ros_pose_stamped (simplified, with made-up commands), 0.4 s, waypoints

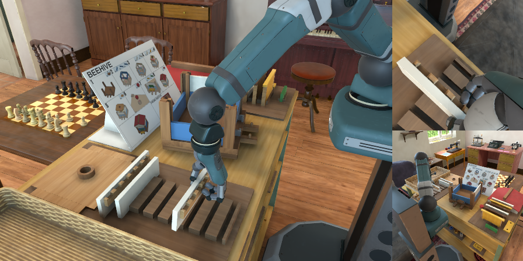R 431 449 101, 60 0 -80, -80 0 -60, 14, tips 16 44 121, 23 71 96, 5 74 102. Base. Camera 192 964 611, 35 -77 -53, -91 -42 0
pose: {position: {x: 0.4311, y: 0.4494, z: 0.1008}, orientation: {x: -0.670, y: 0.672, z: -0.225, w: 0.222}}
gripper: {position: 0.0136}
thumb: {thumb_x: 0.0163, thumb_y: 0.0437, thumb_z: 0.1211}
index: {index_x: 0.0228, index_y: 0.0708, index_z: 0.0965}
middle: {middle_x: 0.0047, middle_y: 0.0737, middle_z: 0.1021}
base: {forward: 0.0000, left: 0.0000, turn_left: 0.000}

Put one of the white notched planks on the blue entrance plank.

pose: {position: {x: 0.4343, y: 0.3805, z: 0.1615}, orientation: {x: -0.484, y: 0.815, z: -0.272, w: 0.166}}
gripper: {position: 0.0001}
thumb: {thumb_x: 0.0181, thumb_y: 0.0552, thumb_z: 0.1160}
index: {index_x: 0.0227, index_y: 0.0687, index_z: 0.0958}
middle: {middle_x: 0.0047, middle_y: 0.0715, middle_z: 0.1014}
base: {forward: 0.0001, left: 0.0000, turn_left: 0.000}
